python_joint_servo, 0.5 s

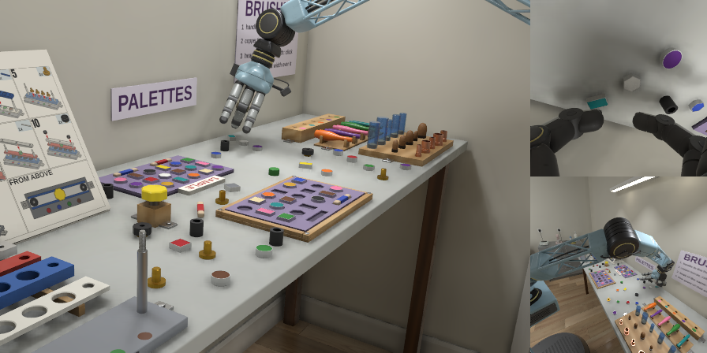R joints 49 63 38 69 -18 47 -122, 872 -355 39, 29 23 -93, -22 96 16, 35, tips 0 -31 158, 30 125 157, 0 28 160, -30 125 157. Torso joints 450. Camera 489 1177 375, 18 -94 -29, -98 -21 6
arm.servo_j([0.858, 1.108, 0.660, 1.201, -0.314, 0.813, -2.130])
arm.gripper.move(0.035)
arm.move_thumb(0.000, -0.031, 0.158)
arm.move_index(0.030, 0.125, 0.157)
arm.move_middle(0.000, 0.028, 0.160)
arm.move_ring(-0.030, 0.125, 0.157)
torso.move(0.450)

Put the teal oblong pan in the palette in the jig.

arm.servo_j([0.868, 1.163, 0.681, 1.112, -0.314, 0.849, -2.199])
arm.move_middle(0.000, 0.027, 0.160)
